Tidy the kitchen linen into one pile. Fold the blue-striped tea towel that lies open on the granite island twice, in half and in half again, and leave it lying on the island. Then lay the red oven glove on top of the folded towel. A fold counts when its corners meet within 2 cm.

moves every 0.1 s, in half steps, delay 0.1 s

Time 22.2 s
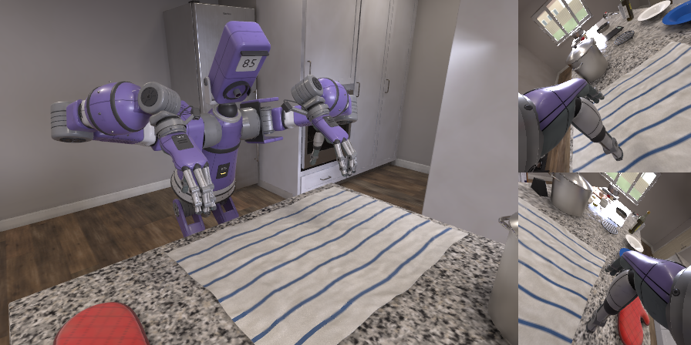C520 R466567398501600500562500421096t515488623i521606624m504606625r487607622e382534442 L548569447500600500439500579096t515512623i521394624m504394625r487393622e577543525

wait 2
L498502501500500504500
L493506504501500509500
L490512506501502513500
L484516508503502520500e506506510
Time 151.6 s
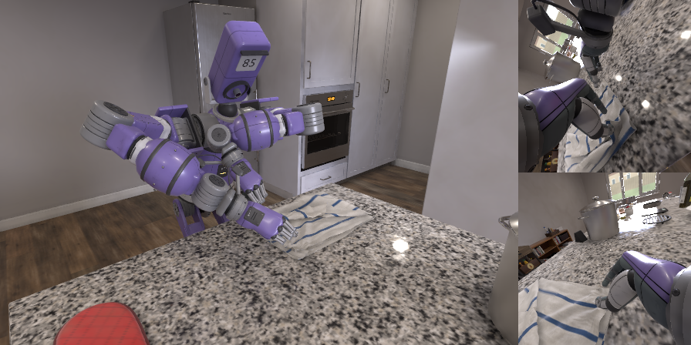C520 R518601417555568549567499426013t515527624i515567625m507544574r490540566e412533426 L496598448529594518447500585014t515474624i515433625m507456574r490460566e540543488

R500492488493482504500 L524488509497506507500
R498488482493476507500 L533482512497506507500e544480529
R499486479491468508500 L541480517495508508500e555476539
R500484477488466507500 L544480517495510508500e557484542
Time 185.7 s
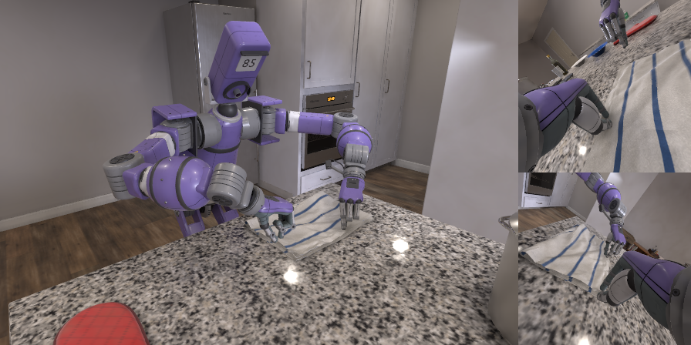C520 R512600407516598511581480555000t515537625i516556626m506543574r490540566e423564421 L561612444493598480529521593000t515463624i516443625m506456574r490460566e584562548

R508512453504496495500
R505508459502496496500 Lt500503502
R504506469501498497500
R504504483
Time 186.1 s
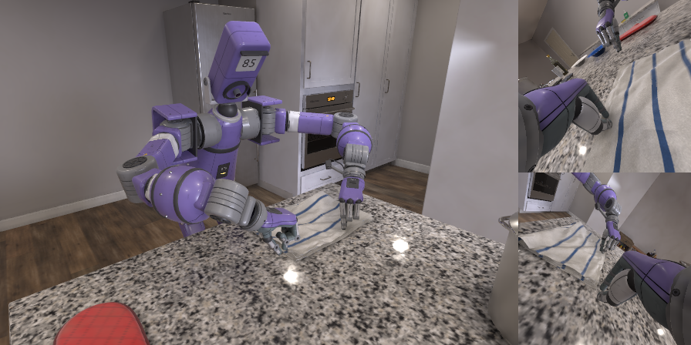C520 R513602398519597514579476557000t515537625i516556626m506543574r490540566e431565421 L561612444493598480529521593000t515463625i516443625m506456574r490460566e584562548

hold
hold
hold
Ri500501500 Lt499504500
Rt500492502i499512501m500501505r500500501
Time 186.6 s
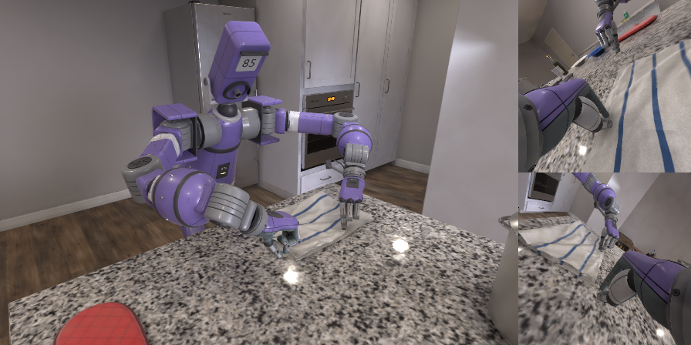C520 R513602397519597514579476557000t515537625i516556626m506543574r490540566e432565421 L561612444493598480529521593000t515463625i516443625m506456574r490460566e584562548

Rt499470502i499537499m498511522r499500513
Rt499448495i502554492m497546540r497525542
Rt500439482i505559480m497577529r496562546
Rt500456481i506538482m498574509r498588521
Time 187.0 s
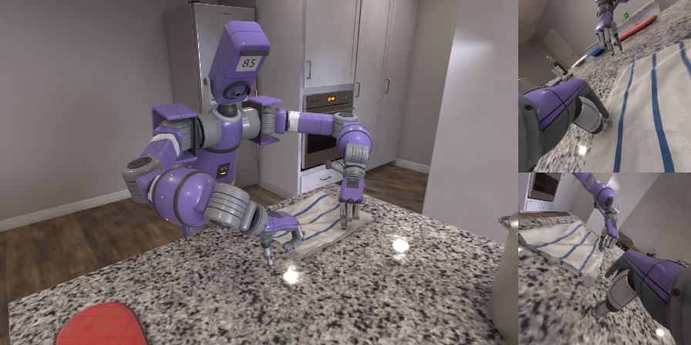C520 R513602397519597514579476556095t514488622i518610619m502585615r487563608e432565421 L561612444493598480529521594000t515463624i516443625m506456574r490460566e584562548

Rt500476485m502545493r500567497
Rt500492493i501506496
Rt501497497r501509494 Lt499503501
R499500498i500501499m500501499r500503498
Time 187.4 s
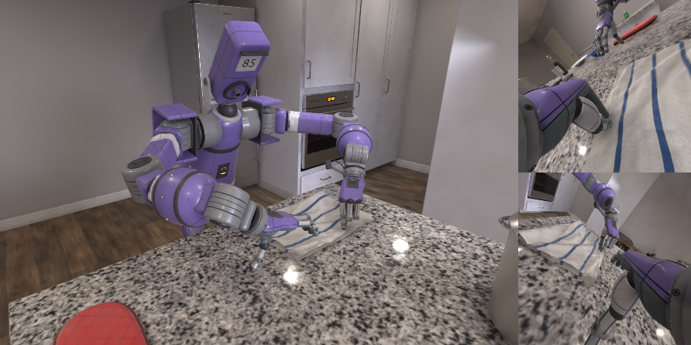C520 R513602397519597514579476556096t515464607i521630607m504630609r487629605e432565421 L561612444493598480529521594000t515463624i516443625m506456574r490460566e584562548

R495496496500504500500 L501498502
R489490493499510503500 L501492502
R480480487498520504500 L500480500t500503501
R471472483497528507500 L500468500t500501500
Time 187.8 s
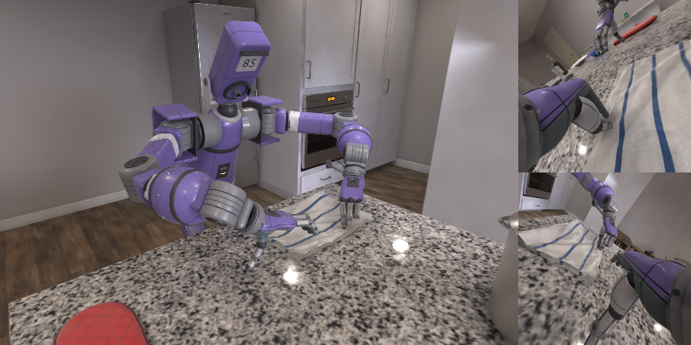C520 R511600396519598512583478551096t515464607i521630607m504630608r487631604e428564421 L561611444493598481529521594001t514466625i516443625m506456574r490460566e585561548

R459464476496538509500e437470504 L500456500t501498499
R453458470495544510500e432464507 L500452500t501497499
R450460465498550508500 L503456505502500499500
R451468462503554508500 L508464509506498499500t500499500
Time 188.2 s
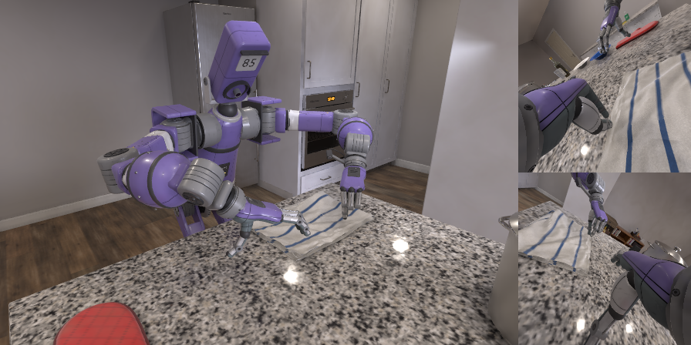C520 R502592389515599504596485524096t515463607i521630607m504630608r487631604e414558422 L562602444494598481529520594000t515463624i516443625m506456574r490460566e585558549

R453478463504554507500 L511474514508496497500
R457482461505556504500 L514480515508496497500
R458486463507556503500 L516484518508496497500
R458486463507556503500 L516482518509496499500
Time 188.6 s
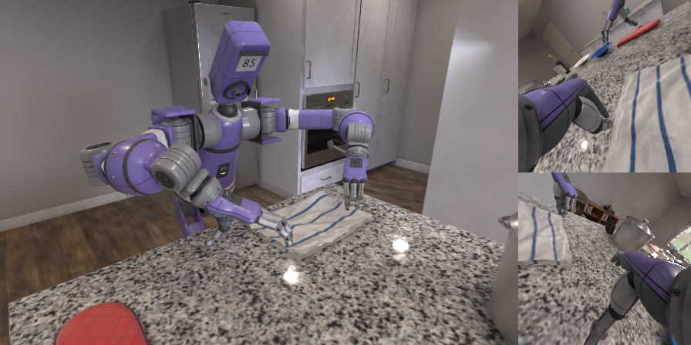C520 R493588382512599503598488484096t515463607i521630607m504630608r487631604e404556425 L564597448496599486527515595000t515463624i516443625m506456574r490460566e585555550

R458486463507554503500e466484514 L516484518509496499500
R458486463507556503500e471484514 L515484517508498497500
R460484462507556503500e479482508 L515484517508498497500
R460488462508556505500 L515486517508496497500
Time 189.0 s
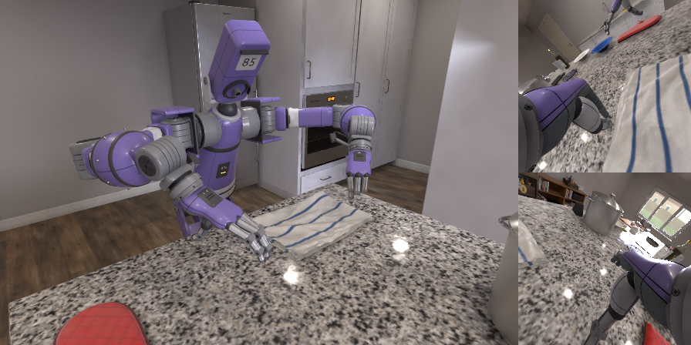C520 R484585374511599503585492447096t515463607i521630607m504630608r487631604e399552427 L567593451497600491525509596000t515463624i516443625m506456574r490460566e585552552

R458488463508554505500 L515486517509496499500
R460484462507554503500 L515478517508496497500e499478506
R459490460504554502500 L513486518508496497500
R459494457503556501500 L515486517506496499500
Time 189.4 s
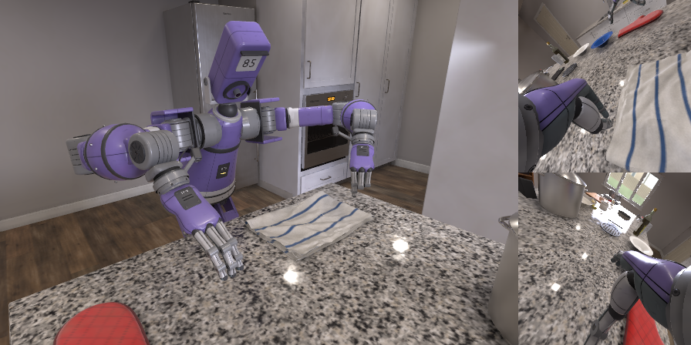C520 R475583366511599504558497419096t515463607i521630607m504630608r487631604e397550428 L571590455499600497522503598000t515463624i516443625m506456574r490460566e585549553

R462500453503556498500 L515492517506496499500
R464504449502554496500 L515490517
R466510448500554496500 L512494516502496499500
R466514446499556494500 L512494516
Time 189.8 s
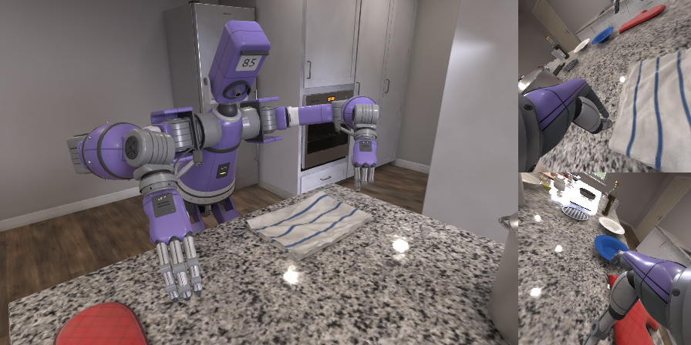C520 R467584355514599501522498403096t515463607i521630607m504630608r487631604e399550428 L573588459500600500519500598000t515463624i516443625m506456574r490460566e585548556

R470518448499554494500 L513496513503496501500
R469520446499556494500 L513496513
R470518448497556492500e528496488 L513496513500496500500
R470518448497556492500 L511496514
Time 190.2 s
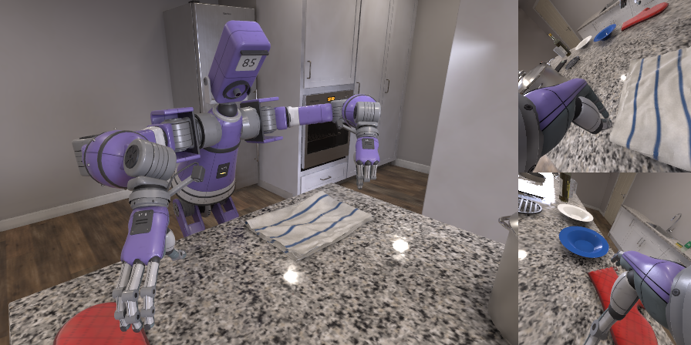C520 R461588344518598495483498401096t515463607i521630607m504630608r487631604e404551425 L576588462500600500517500599000t515463624i516443625m506456574r490460566e585549558

R470516448497554492500 L511496514500496500500
R473516449497554492500 L510494513500496500500
R473518449497554495500 L513498513500496500500e498494515
R475516452497550495500 L511498514
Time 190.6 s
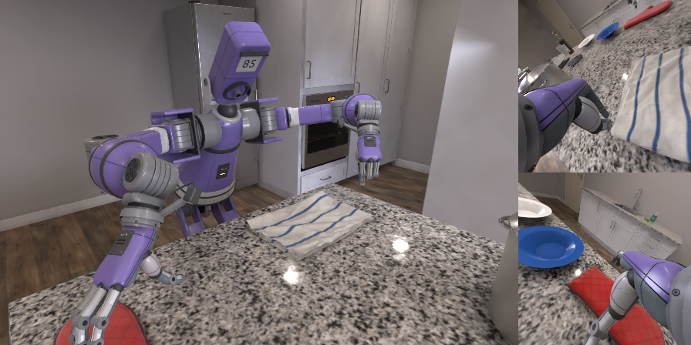C520 R455591333520597486447498416096t515463607i521630607m504630608r487631604e414551422 L578587464500600500514500599000t515463624i516443625m506456574r490460566e585549561

R476514458497542495500 L509498511500498500500
R480514463497534495500 L508500509
R488508472498524497500 L506498506500498500500
R492506484499516498500 L505498504500498500500
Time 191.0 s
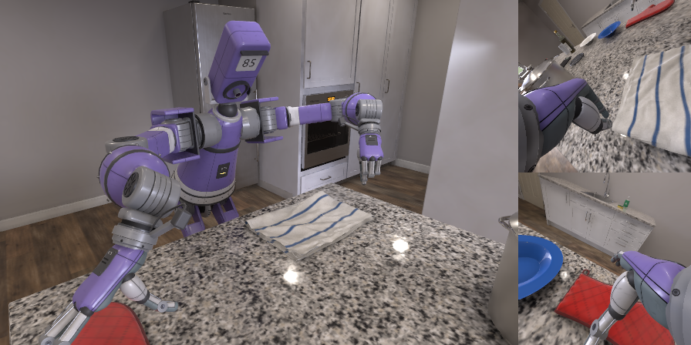C520 R451594326519596480427500432096t515463607i521630607m504630608r487631604e426552421 L580587466500600500513500599000t515463624i516443625m506456574r490460566e585548563

R496502493500510500500
hold
hold
R501514497501498502500
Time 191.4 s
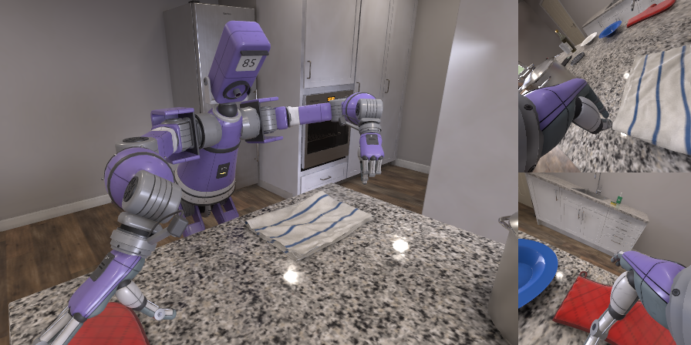C520 R450594325518596479424500435096t515463607i521630607m504630608r487631604e429552420 L580586467500600500512500599000t515463624i516443625m506456574r490460566e585548563

R501530497504498502500
R500546496506498506500
R498552497507498507500 L500500500
R501548497
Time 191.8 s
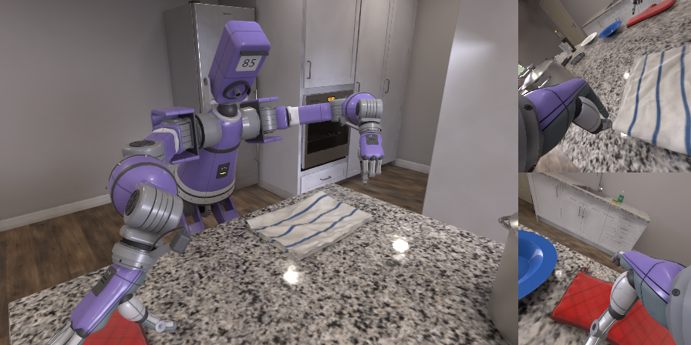C520 R450602324515597483425500434096t515463607i521630607m504630608r487631604e435556420 L580586467500600500512500599000t515463624i516443625m506456574r490460566e585548563

R501540497504498502500
R499534498
R500532500
R500530500
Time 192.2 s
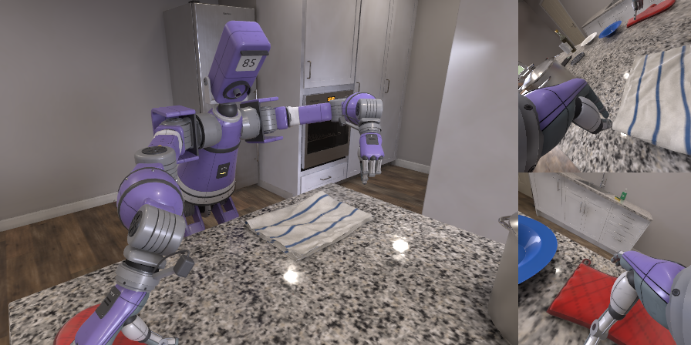C520 R450610324514598485426500433096t515463607i521630607m504630608r487631604e439559421 L580586467500600500512500599000t515463624i516443625m506456574r490460566e585548563

R500526500
R500516500
hold
hold
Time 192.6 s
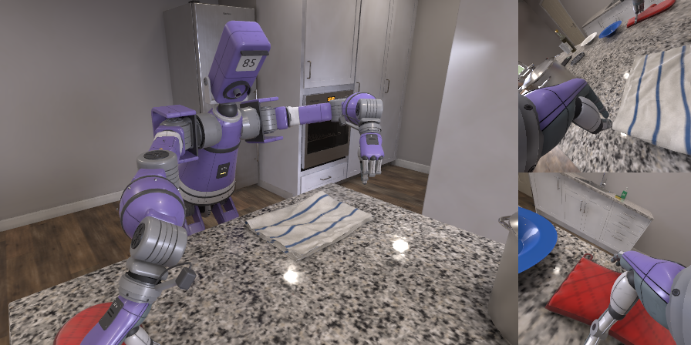C520 R450614324514598485426500433096t515463607i521630607m504630608r487631604e440561421 L580586467500600500512500599000t515463624i516443625m506456574r490460566e585548563

Rt500503502i500497502m500497502r500497503
Rt500505505i500495505m500495505r500495505
Ri500496504r500495505
Rt500503503i500496503m500496504r500494505
Rt500503502i500495504m500495504r500494505
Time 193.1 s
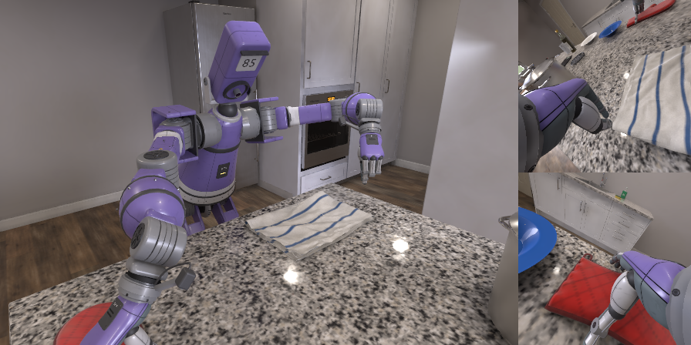C520 R450613324514598485426500433096t515468611i521625611m504625613r487625610e439561421 L580586467500600500512500599000t515463624i516443625m506456574r490460566e585548563

Rt500503502m500494504r500493504
Rt500503502i500496503m500494504r500498501
Rt500503502i500495504m500495504
Rt500503502m500495504
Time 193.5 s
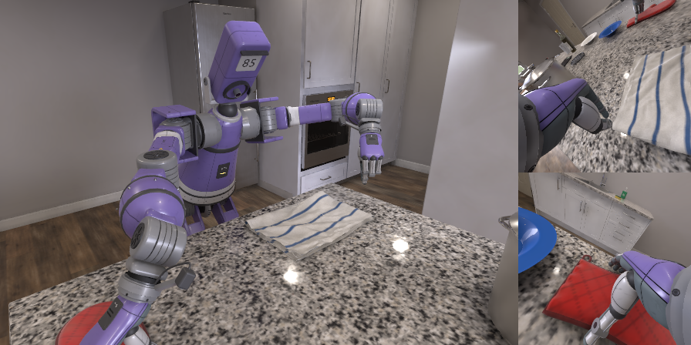C520 R450613324514598485426500433096t516472614i521619616m504618618r488621613e439561421 L580586467500600500512500599000t515463624i516443625m506456574r490460566e585548563

Rt499503502i500496503m500495503
Rt499504502i500494503m500494503
Rt499500500i500494503m500495503
Rt500498498i500495503m500495503
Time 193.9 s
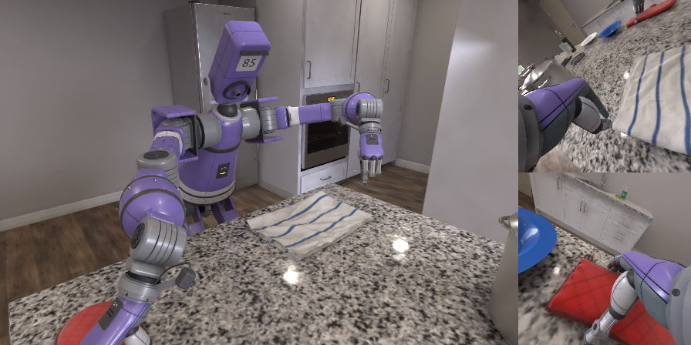C520 R450613324514598485426500433096t515475616i521613620m504612622r488622612e439561421 L580586467500600500512500599000t515463624i516443625m506456574r490460566e585548563

Rm500495502
Ri500497502m500495502
Ri500496503m500495502
Ri500496503m500501500
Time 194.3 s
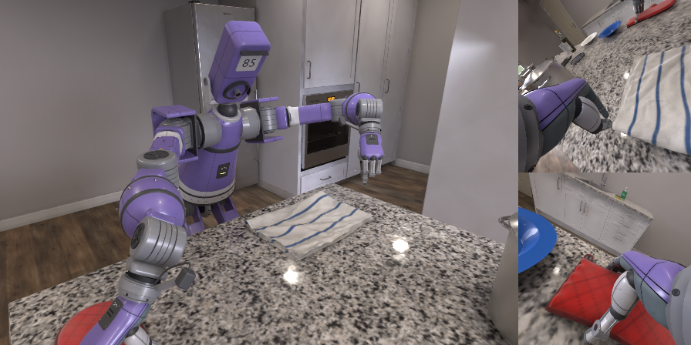C520 R450613324514598485426500433096t516475615i521609622m504607625r488622612e439561421 L580586467500600500512500599000t515463624i516443625m506456574r490460566e585548563

Ri500495502
Rt500502501i500498500m500499500r500499500
Rt500506503i500496501m500496501
Rt500510505i500495501m500495501r500499501
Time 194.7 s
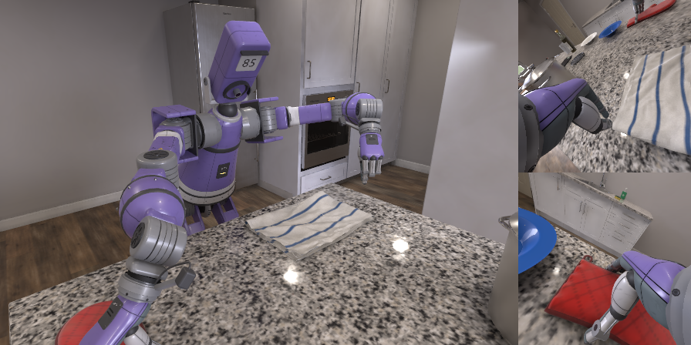C520 R450613324514598484426500433096t516476616i521607623m504607625r488621613e439561421 L580586467500600500512500599000t515463624i516443625m506456574r490460566e585548563

Ri500494502
hold
Rt499507502r500498501
R500502500500500500500m500497501
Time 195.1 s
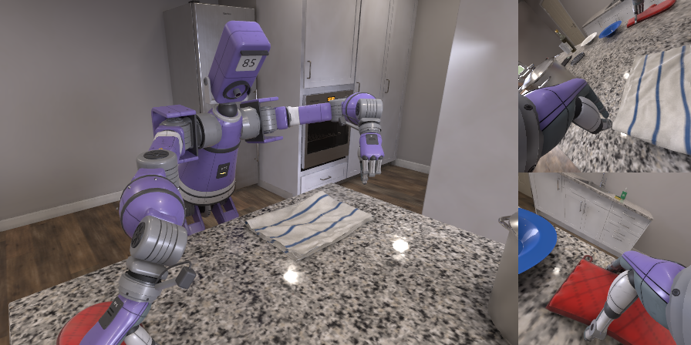C520 R450613324514598485426500433096t516479618i521607624m504606625r488620614e439561421 L580586467500600500512500599000t515463624i516443625m506456574r490460566e585548563

hold
hold
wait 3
Rt500503501i499496501m500498500
Rt500504502i499493502m500495500
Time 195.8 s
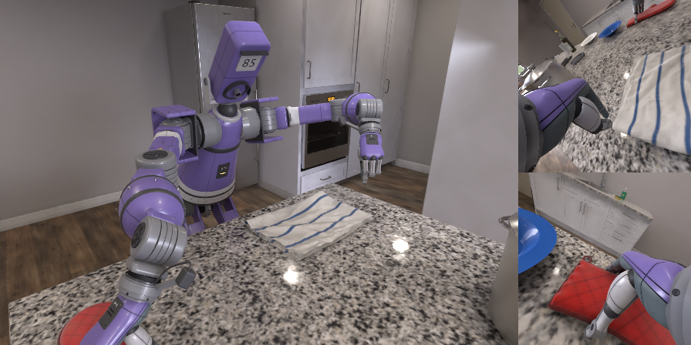C520 R450613324514598484426500433096t515481619i521603625m504602626r488619614e439561421 L580586467500600500512500599000t515463624i516443625m506456574r490460566e585548563

Rt500506502m500495500
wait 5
R500500500
R500488500t500506502i500495501m500497500
R500476500
R500464500
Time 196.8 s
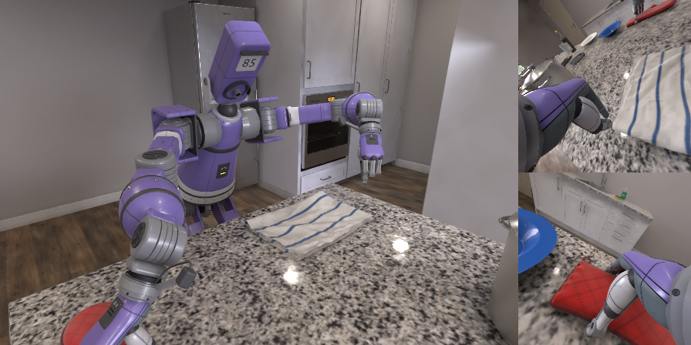C520 R450612324514598485426500433096t515483620i521601626m504600626r488619614e438560421 L580586467500600500512500599000t515463624i516443625m506456574r490460566e585548563

R501458502
R503452508501500502500
R503448517505498504500
R506438529507496507500e465460501
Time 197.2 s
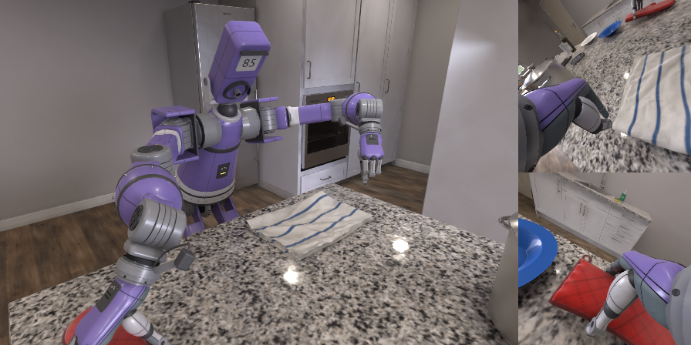C520 R450603325513598485426500433096t516484620i521599626m504599626r488619614e435556420 L580586467500600500512500599000t515463624i516443625m506456574r490460566e585548563

R511428540510494508500
R512424549512492511500
R513422551512492511500t499506502m500497501
R512422549512492511500
